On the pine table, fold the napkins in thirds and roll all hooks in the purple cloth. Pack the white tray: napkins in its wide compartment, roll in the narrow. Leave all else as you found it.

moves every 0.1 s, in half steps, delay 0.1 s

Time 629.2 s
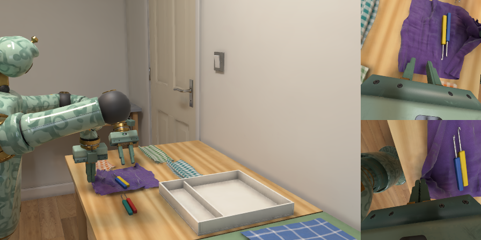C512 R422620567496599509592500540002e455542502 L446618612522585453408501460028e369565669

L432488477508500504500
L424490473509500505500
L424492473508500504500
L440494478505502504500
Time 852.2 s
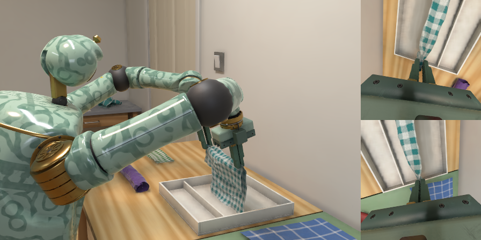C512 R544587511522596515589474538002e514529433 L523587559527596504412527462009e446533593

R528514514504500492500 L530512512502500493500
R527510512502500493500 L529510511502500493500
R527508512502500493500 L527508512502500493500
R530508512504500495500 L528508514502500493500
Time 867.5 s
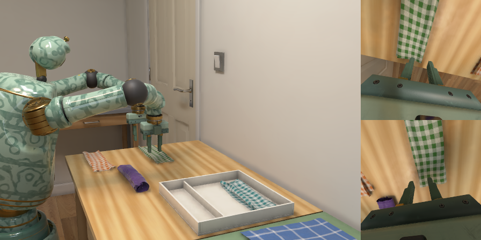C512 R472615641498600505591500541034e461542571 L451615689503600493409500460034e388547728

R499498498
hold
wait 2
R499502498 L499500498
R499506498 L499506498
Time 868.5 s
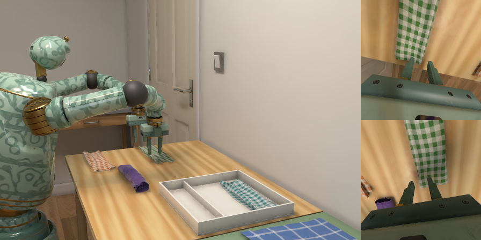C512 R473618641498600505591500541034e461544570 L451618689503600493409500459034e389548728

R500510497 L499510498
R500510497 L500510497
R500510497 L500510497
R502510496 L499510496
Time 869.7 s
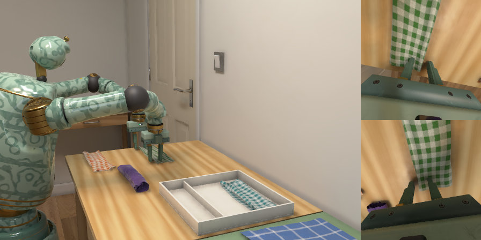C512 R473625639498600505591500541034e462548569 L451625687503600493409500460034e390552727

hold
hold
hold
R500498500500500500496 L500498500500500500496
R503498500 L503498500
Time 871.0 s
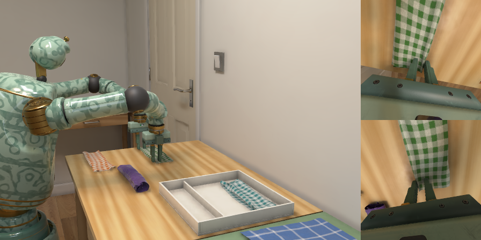C512 R475625639498600505591500540014e462548570 L453625688503600493409500459014e391552727

R501498502502500499496 L501498502500500500496
R500500500 L501500502
R500500500500500500497 L500500500500500500497
hold
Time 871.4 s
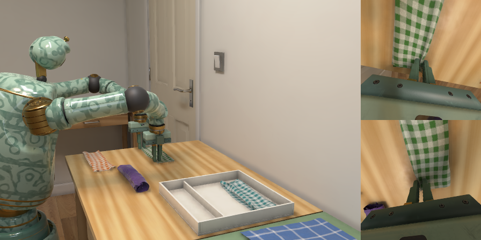C512 R475625640498600505591500541004e462548570 L453625688503600493409500459004e391553727

R500498500500500500497 L500498500500500500497
R499498498
hold
hold
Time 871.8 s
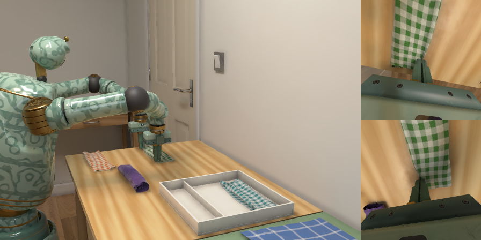C512 R475625640498600505591500541002e462548570 L453625688503600493409500459002e391553727

R500490500 L499490498
R500482500500500500505 L500482500502500499505
R500478500 L501476502
R500476500 L501476502500500500500
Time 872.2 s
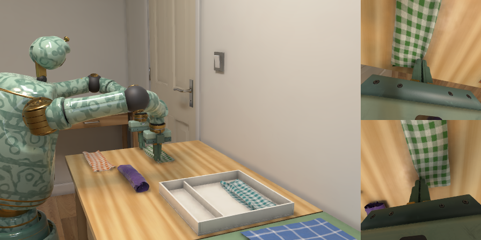C512 R475623640498600505591500541002e462547570 L454623688503600494409500459002e391551726

R501474502 L501476502
R503474500 L503474500
R503472500 L503470500
R501470502 L502470499
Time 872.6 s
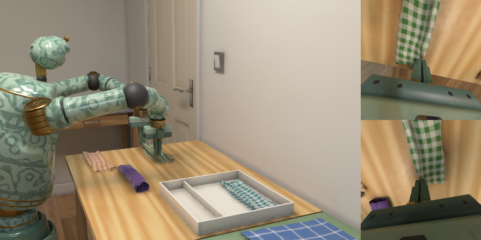C512 R476618640498600505591500541002e461544570 L454618689503600493409500459002e391548726

R501466502 L503466500
R503462500 L504462502
R503456500500500497500 L504456502502500499500
R504452502 L504450502502500496500
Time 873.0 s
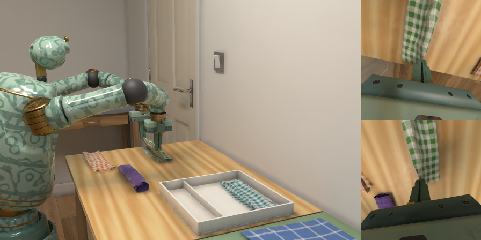C512 R477610640498600505591500541002e460540569 L455611689503600494409500460002e390544725

R504446502502500496500 L504446502502500496500
R507444502501500494500 L505444504502500496500
R507442502501500494500 L507442502502500496500
R505440504504500495500 L504440502504500495500
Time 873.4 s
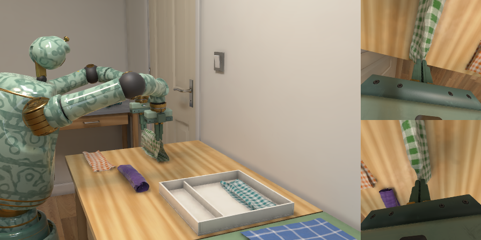C512 R478599641501600506591496541002e458533569 L456599689506600495409504460002e389538725

R505440504504500495500 L504438502502500493500
R506440501502500493500 L504440502502500493500
R507442502502500493500 L507442502504500495500
R507446502501500494500 L507446502504500495500
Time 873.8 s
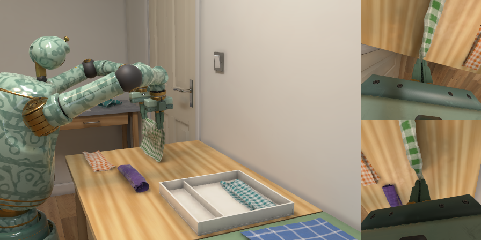C512 R479586641506599508591491541002e456527568 L457587690511599497409508460002e387531723

R504450502502500496500 L506450501
R504454502502500496500 L502456503502500496500
R504462502502500496500 L503462500502500496500
R501470502502500496500 L503468500502500496500
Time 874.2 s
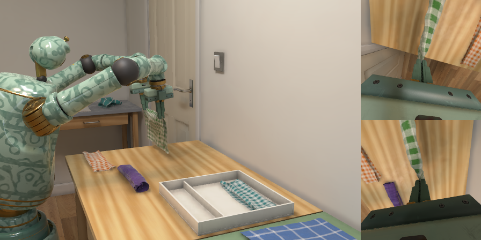C512 R480576642509599510591488540002e453523568 L458577690514599498409512460002e386527721

R501478502 L503476500502500496500
R500484500500500497500 L501486502
R500492500 L498492501
hold
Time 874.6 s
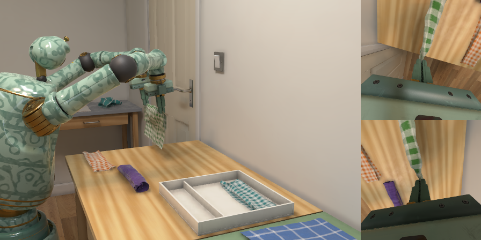C512 R481572642511599510590486540002e452521568 L459572691515599499409514460002e385525721

hold
hold
hold
hold
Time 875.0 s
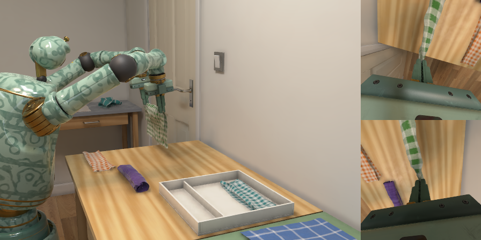C512 R481572642511599510590486540002e452521568 L459572691515599499409514460002e385525721

hold
hold
hold
hold
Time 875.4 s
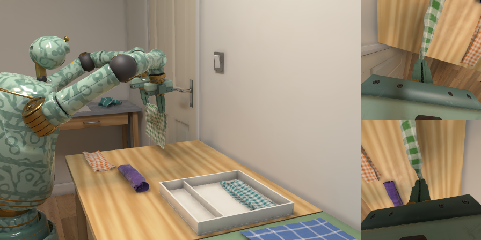C512 R481572642511599510590486540002e452521568 L459572691515599499409514460002e385525721

hold
hold
hold
hold
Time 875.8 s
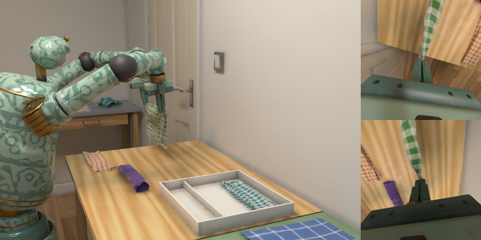C512 R481572642511599510590486540002e452521568 L459572691515599499409514460002e385525721

hold
hold
hold
hold
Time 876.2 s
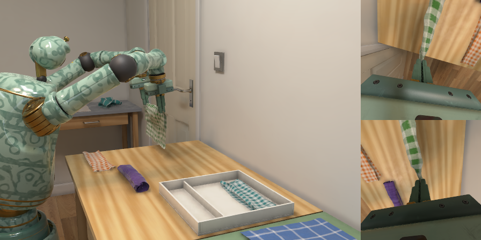C512 R481572642511599510590486540002e452521568 L459572691515599499409514460002e385525721

hold
hold
hold
B500497500
B500491500
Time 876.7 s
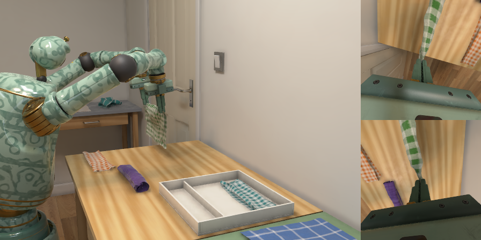C512 R481572642511599510590486540002e452521568 L459572691516599499409514460002e385525720

B500483500
B500475500
B500468500
B501461501
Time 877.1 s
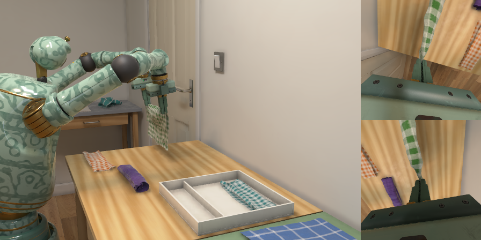C512 R485572633511599510590486540002e456521559 L463572682516599499409514460002e389525712

B501455501
B501449501
B500444500
B500439500
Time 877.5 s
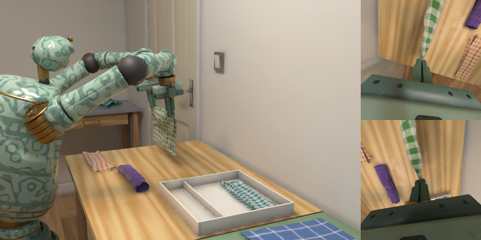C512 R494572614511599510590486540002e465521540 L472572663516599499410514460002e398525692

B500435500
B501432501
B501430501
B501429501
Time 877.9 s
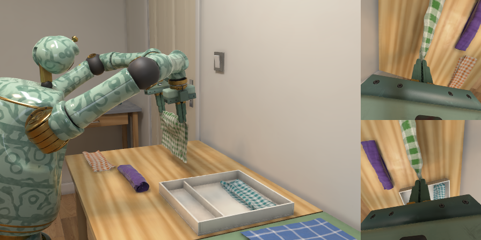C512 R505572588511599510590486541002e477521514 L483572637515599499410514460002e409525666

B501428500
B501428500
B500430501
B500432501
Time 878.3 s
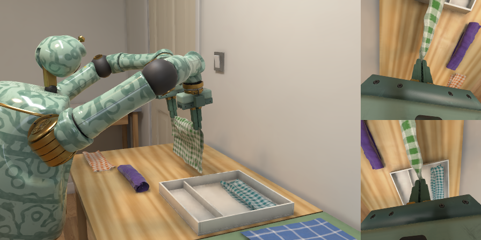C512 R518572560511599511590486541002e490521487 L496572609515599499410514459002e422525639

B501435501
B501439500
L500500500 B501444500
B500449500
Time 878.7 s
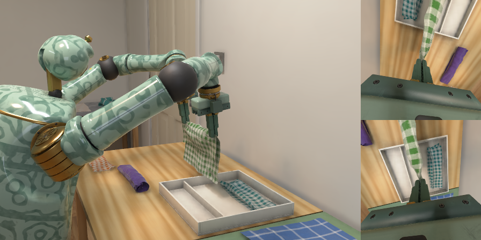C512 R529572537510599511590486541002e501521463 L507572585515599500410514459002e433525615

B500454501
B500460500
B501467500
B501475500
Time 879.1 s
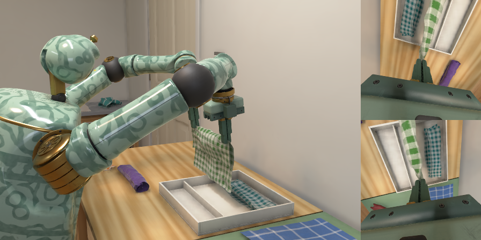C512 R536572521511599511590486541002e508521447 L514572569515599500410514459002e440525599

B500483501
B500491500
hold
hold
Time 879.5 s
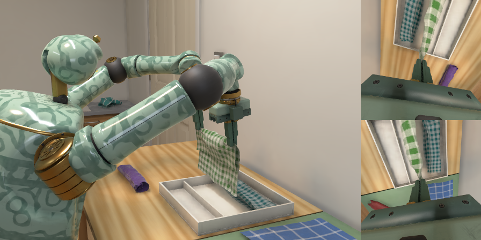C512 R538572517511599511590486541002e510521443 L516572565515599500410514459002e442525595

hold
hold
hold
hold
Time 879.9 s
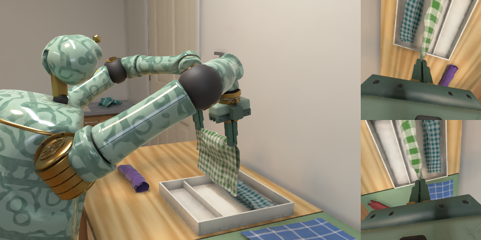C512 R538572517511599510590486541002e510521443 L516572565515599499410514459002e442525595

hold
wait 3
R498502484 L501502484
R498504468500500497500 L501504469500500497500
R498506461502500496500 L502506463502500496500
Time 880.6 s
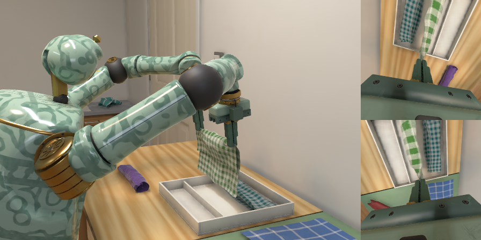C512 R538573514511599510590485541002e510521440 L516573563516599500410514459002e443525594

R496508468 L501508469502500496500
R494512476500500497500 L498514478
R494514482500500497500 L496516485500500497500
R491518489 L493518491
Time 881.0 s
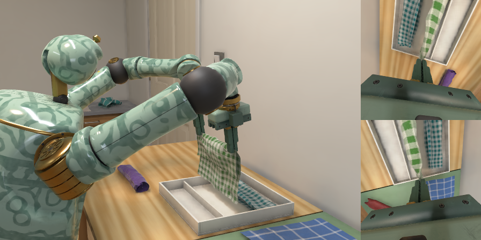C512 R537576508514598511590483541002e511522433 L516576557518598501410517459002e444526593

R491522495503500498500 L489522493502500496500
R490528497 L492528496
R492532496500500497500 L492532496500500497500
R495530496500500497500 L493530498500500497500
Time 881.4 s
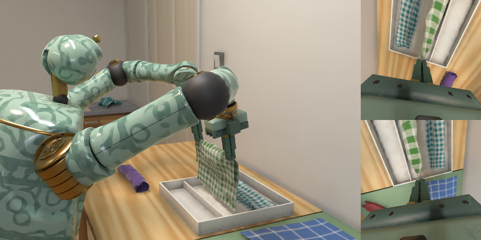C512 R536582507515598512589481541002e512525431 L515582556520598501411519459002e444529596

R496526498502500496500 L494526499502500496500
R501520502504500495500 L503522500502500496500
R509518505504500495500 L511518504504500495500
R519516508502500493500 L517516509502500493500
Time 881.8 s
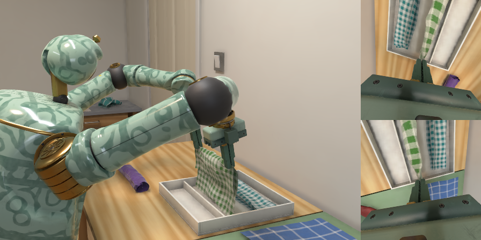C512 R536587508518597514589478540002e514527430 L515587557523597503411522460002e444531597

R523514510504500492500 L521514511504500492500
R524512512504500492500 L527512512504500492500
R527512512502500493500 L529512511502500493500
R531514514502500493500 L531514514502500493500
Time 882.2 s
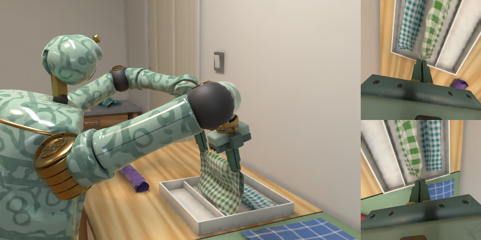C512 R542590510523596516588472540002e515529432 L521590559528596505413528460002e446534596

R532516516504500492500 L529514515504500492500
R532518516504500492500 L531518514504500492500
R531520514505500491500 L532520516505500491500
R531522514505500491500 L531524514505500491500
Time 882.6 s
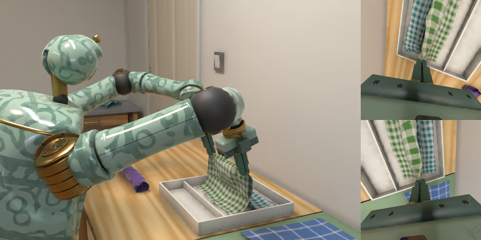C512 R549594514529594518586466539002e516533435 L528594563533594508414533461002e448537595

R528524514504500492500 L528524514504500492500
R523524513502500493500 L524524512502500493500
R519524511504500495500 L520524510502500493500
R516524508504500495500 L518524507
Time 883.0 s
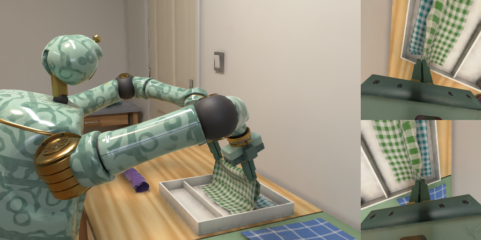C512 R555600516533592520584461538002e517537437 L534600565538592510416538462002e450541595

R515522506 L514522505502500496500
R511518504 L511518504
R507512502500500497500 L505512504500500497500
L501506502
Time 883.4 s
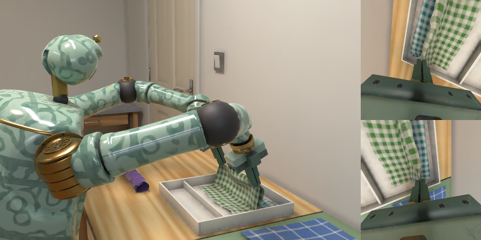C512 R557604517535591521583460538002e518540438 L536604566539591510417540462002e452544594

L500500500
hold
hold
R500500500
hold
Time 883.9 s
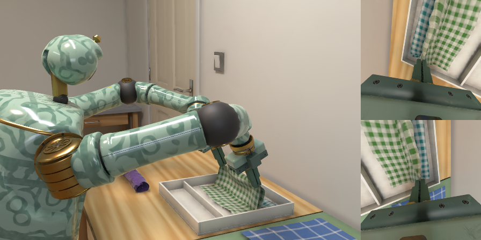C512 R557604517535591521583459538002e518540438 L536604566540591510417541462002e452544594

hold
R497498500
hold
R503502500502500499500 L503502500502500499500
R507508499 L504508499
R506512498502500499500 L504512499500500497500
